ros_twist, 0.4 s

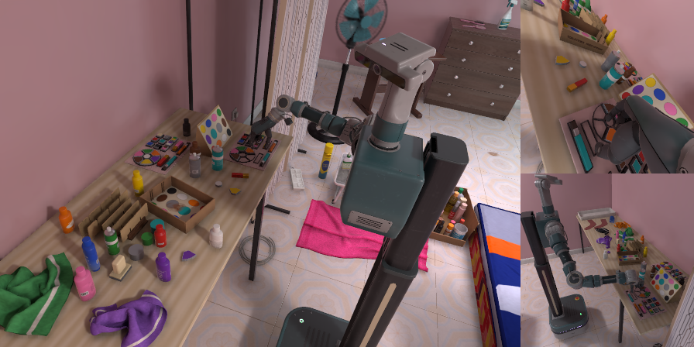R 507 -478 76, 0 0 -100, 83 56 0, 27, tips 15 17 124, 15 76 125, 6 44 75, -10 41 66, -22 39 60. Base. Camera 124 842 988, 21 -76 -61, -94 -33 9

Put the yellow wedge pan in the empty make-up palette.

twist: {linear: {x: 0.002, y: 0.230, z: -0.005}, angular: {x: -0.01, y: -0.01, z: 1.06}}
gripper: {position: 0.027}
thumb: {thumb_x: 0.000, thumb_y: 0.000, thumb_z: 0.000}
index: {index_x: 0.000, index_y: 0.000, index_z: 0.000}
middle: {middle_x: 0.000, middle_y: 0.000, middle_z: 0.000}
ring: {ring_x: 0.000, ring_y: 0.000, ring_z: 0.000}
little: {little_x: 0.000, little_y: 0.000, little_z: 0.000}
cmd_vel: {linear: {x: 0.000, y: 0.000}, angular: {z: 0.000}}
